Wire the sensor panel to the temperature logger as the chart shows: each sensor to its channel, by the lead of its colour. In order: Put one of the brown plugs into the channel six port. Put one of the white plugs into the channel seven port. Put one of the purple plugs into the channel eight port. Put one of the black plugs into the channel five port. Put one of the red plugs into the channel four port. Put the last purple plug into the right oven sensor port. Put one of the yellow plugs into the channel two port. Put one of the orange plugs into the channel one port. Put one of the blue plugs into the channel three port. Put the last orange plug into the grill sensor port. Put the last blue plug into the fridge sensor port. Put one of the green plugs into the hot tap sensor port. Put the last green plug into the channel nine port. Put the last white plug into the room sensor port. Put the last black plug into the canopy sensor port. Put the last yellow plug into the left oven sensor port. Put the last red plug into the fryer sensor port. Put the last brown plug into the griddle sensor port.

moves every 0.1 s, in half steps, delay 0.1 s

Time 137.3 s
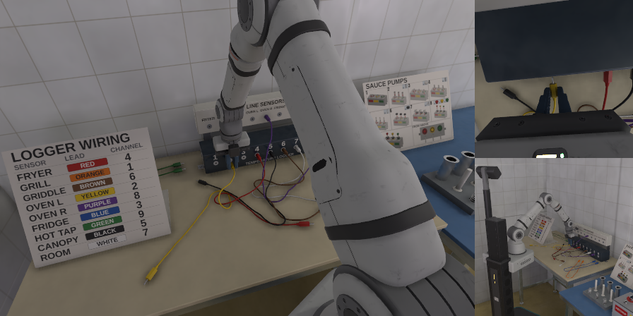C536 R487634418497599513597500525014e512510349

R498500513
R498500513
R496498516
R495500518
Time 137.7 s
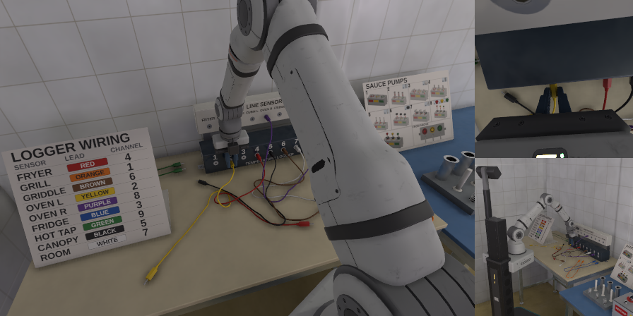C536 R486634421497599513597500525014e512512350

R494500523
R494500521
R494500521
R495500518
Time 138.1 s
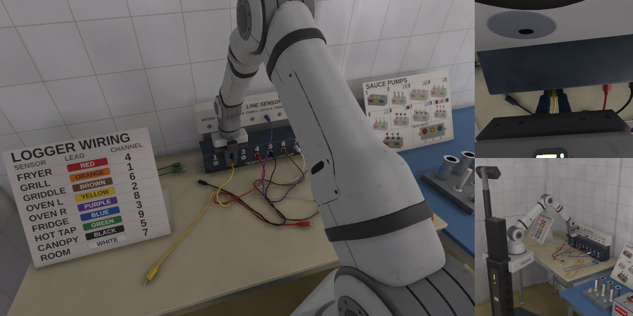C536 R486634423497599512597500525014e511514352

hold
R498500507
R499500502
R500500500
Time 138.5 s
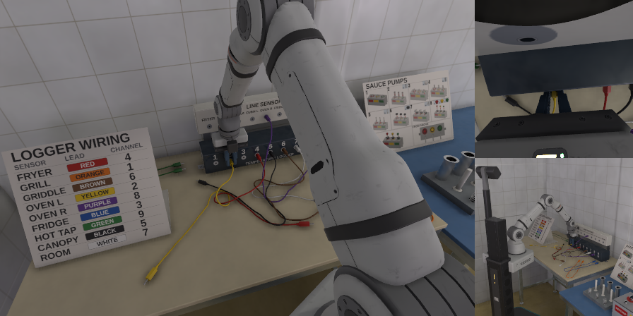C536 R486634423497599512597500525014e511514352

R501500498
hold
hold
hold
R501500496500500500513
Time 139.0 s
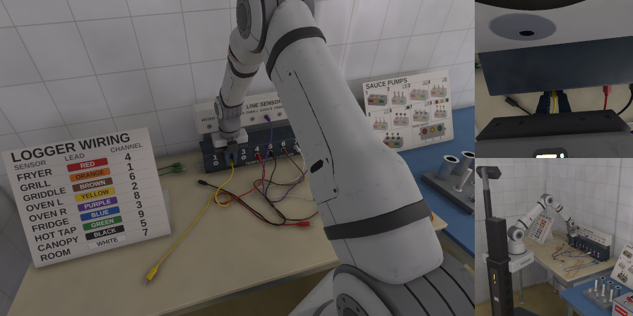C536 R486634423497599513597500525014e511513351

hold
hold
R500498500
R501488498
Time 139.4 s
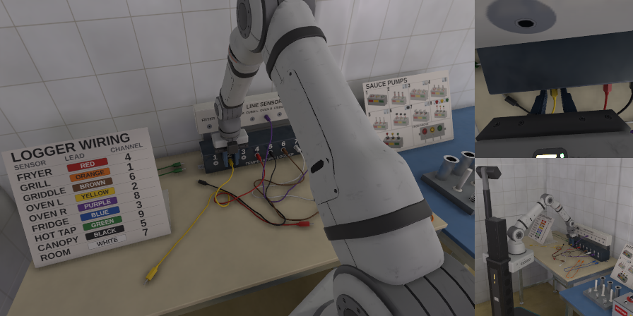C536 R486634422497599513597500525027e511513351

R503470491
R509452476500498500500
R519442459500494500500
R535440450500490500500
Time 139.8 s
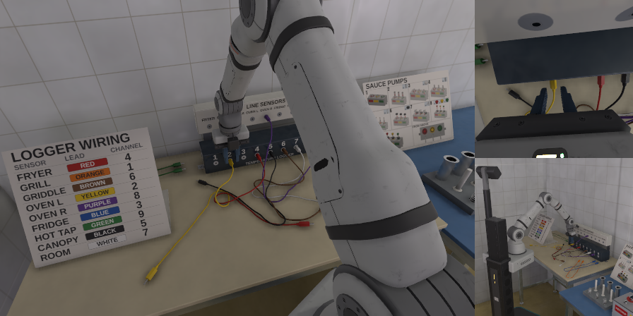C536 R487627419496599513596500526027e513509348

R553444446500486500500
R573456451498484501500
R592466459498482501500
R610478471500480500500
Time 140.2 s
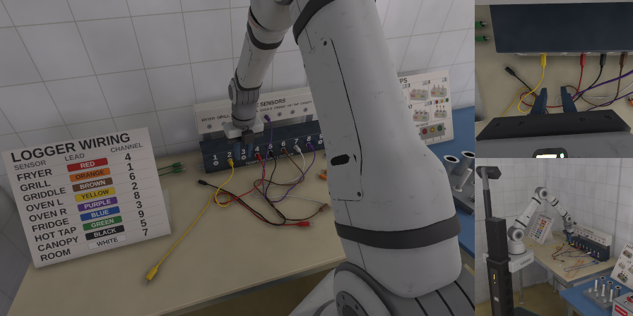C536 R499617409495599513593500536027e520497337

R621490480500478500500
R626502487499478498500
R626510495499478498500
R626518501500478500500
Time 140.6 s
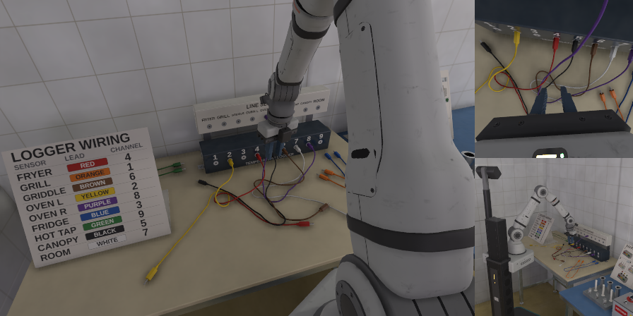C536 R524616406493599512587500550027e532492333

R625526506500478500500
R621534507500478500500
R615540507499480498500
R600546505499482498500
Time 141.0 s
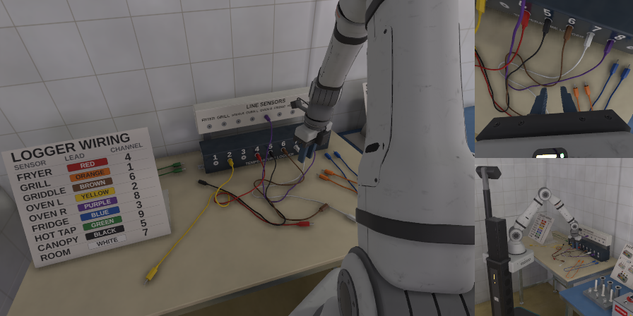C536 R549621407491599511578501563027e545495337

R576548504499484498500
R551544503502488499500
R530536501502492499500
R515522500
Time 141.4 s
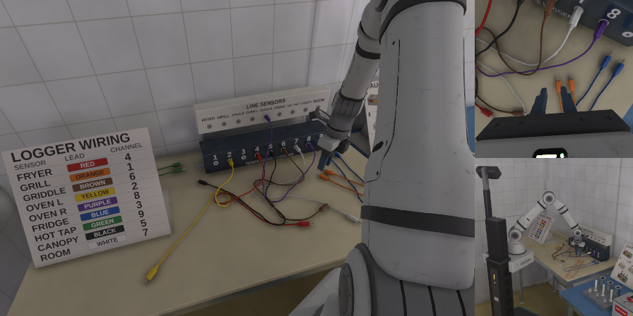C536 R564631408490599510571500570027e555501343

R504510501
hold
hold
hold
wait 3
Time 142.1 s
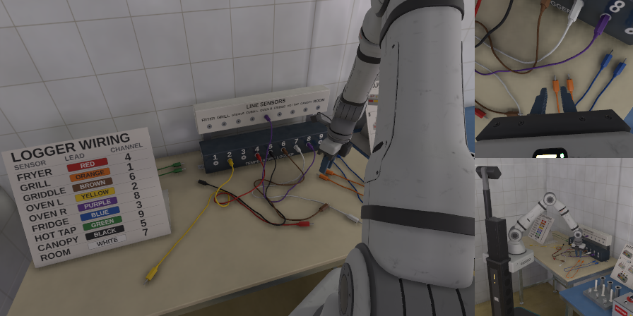C536 R565633408490599510570500571027e556503345

R504514501500500500496
R507528502500498500500
R507540502
R504542501
R502536499
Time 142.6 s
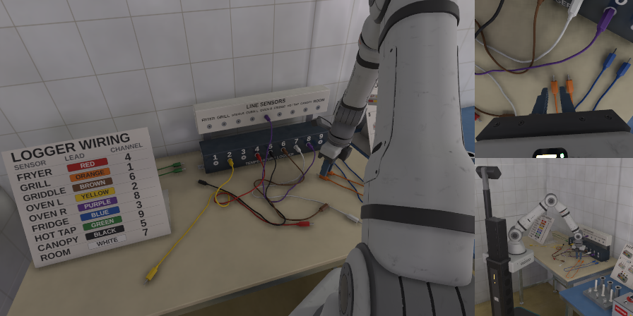C536 R566638408490599510570500572023e557506347

R502526499
R500512500
hold
hold
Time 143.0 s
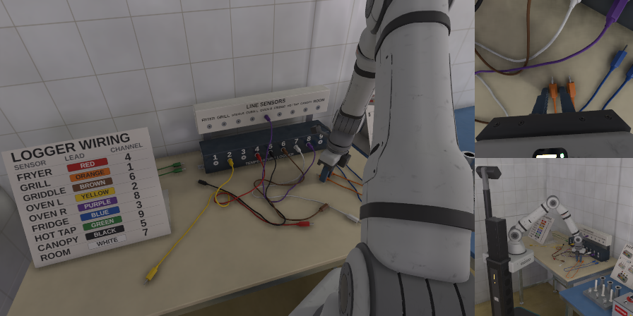C536 R566643408490599510570500572023e558510350

hold
R500500500500500500477
hold
hold
hold
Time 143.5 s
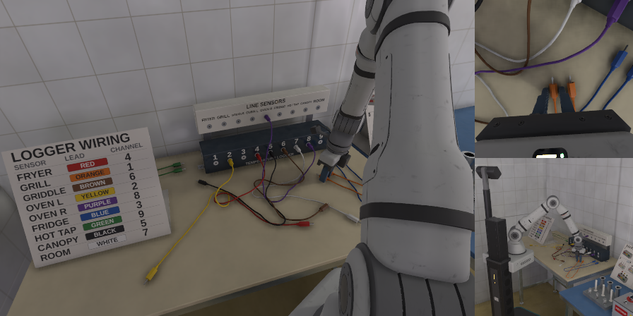C536 R566643408490599510570500572016e558510350

hold
hold
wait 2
R498478499
R491454498
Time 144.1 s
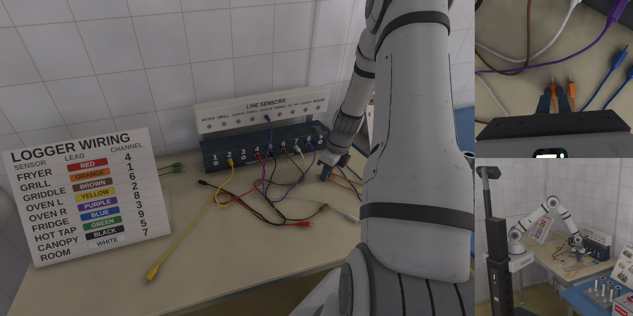C536 R566643408490599510570500572014e558510350

R472436498500504500500
R451430496500508500500
R423428494498512501500
R403428492498516501500
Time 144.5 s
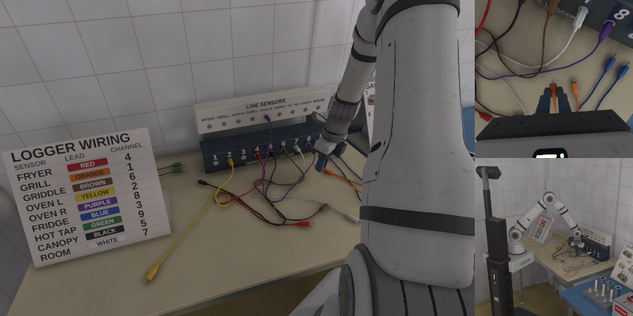C536 R559630408491599511573500569014e554502344

R386440491500518500500
R378456489500520500500
R370470491498522501500
R369480494498522501500
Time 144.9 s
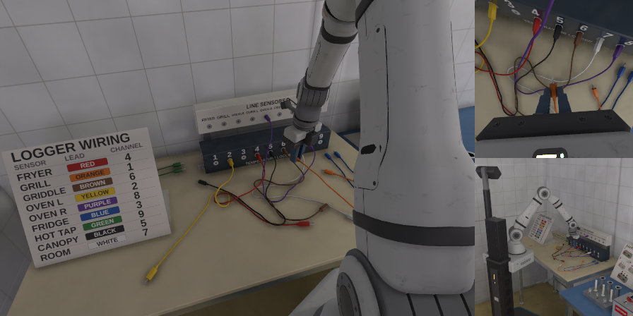C536 R535619405492599511581499558014e541494336

R366492499500522500500
R365502501500522500500
R367514509501522502500
R372524518501520502500
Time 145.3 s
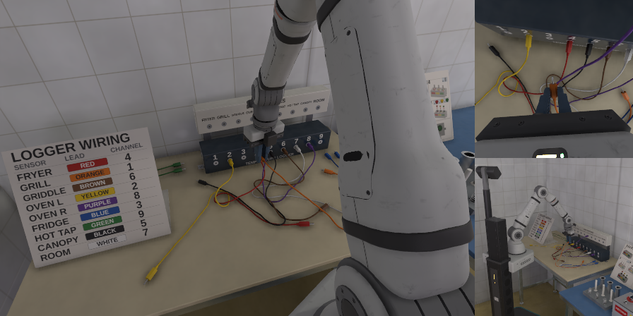C536 R508618405495599512589499545014e527493334

R378538525501520502500
R385548527500520500500
R407556524500518500500
R431554521501514502500
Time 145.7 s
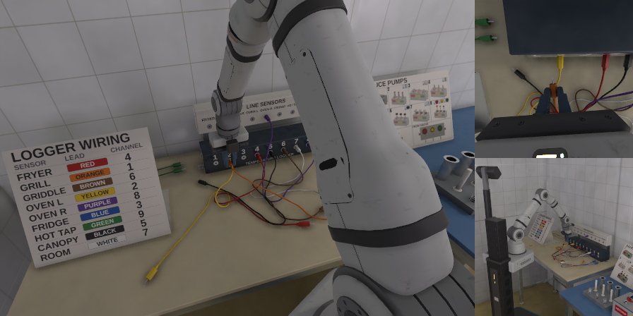C536 R483626409497599513595499532014e513501340

R459544517501510502500
R476530511
R490516507
hold
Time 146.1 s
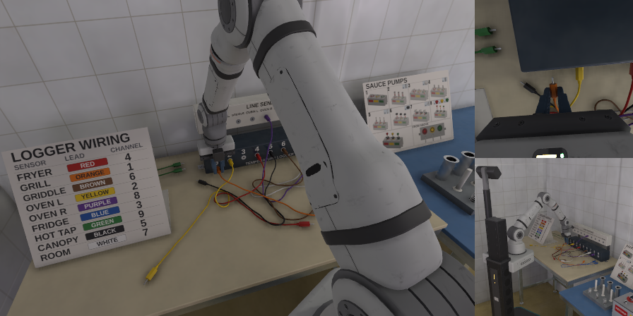C536 R475635412497599513596500526014e505511346

hold
R502498499
hold
hold
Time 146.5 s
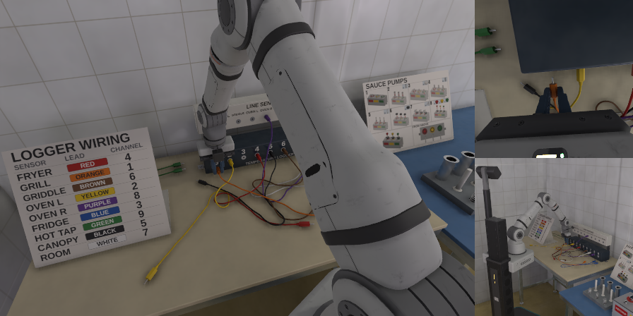C536 R475634413497599513596500526014e505511346

hold
hold
hold
hold
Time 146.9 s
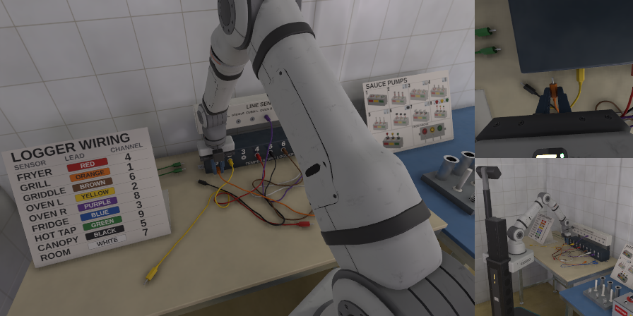C536 R475634413497599513596500526014e505510346

R500498506
R500496513500502500500
R498498515
R496500514
R496500514
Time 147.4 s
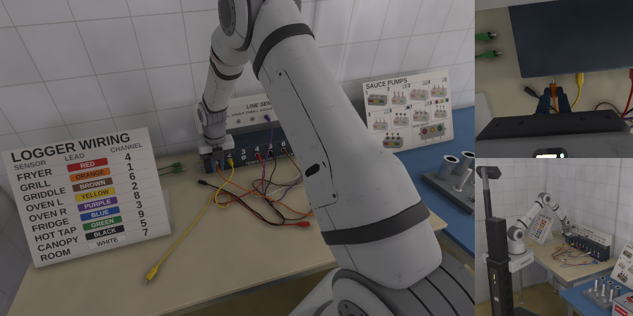C536 R475634415497599513597500526014e505511347

R496500514
R496500514
R496500516
R496500520
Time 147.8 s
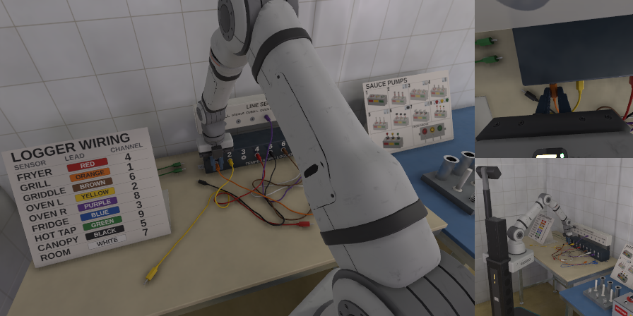C536 R474634417497599513597500526014e505513348

R494500521
R496500520
R494500521
R495500518
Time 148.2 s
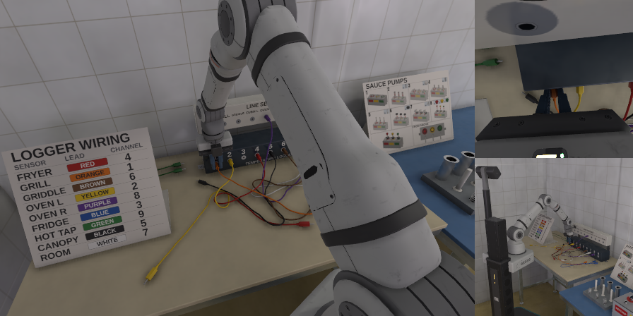C536 R473634419497599512597500526014e505515350

hold
R498500509
R499500502
R500500500
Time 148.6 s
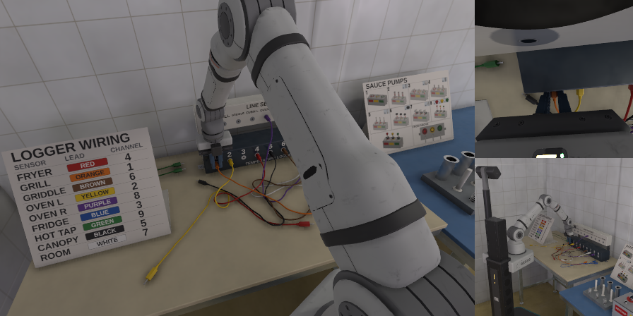C536 R473634420497599512597500526014e505515350

R501500498
hold
hold
hold
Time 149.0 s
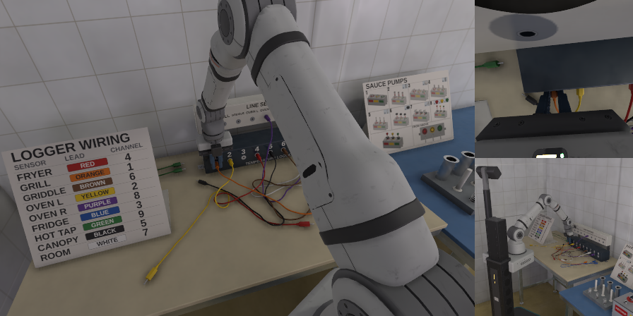C536 R473634420497599513597500526014e505514349

R501498498500500500513
hold
hold
hold
R501490498
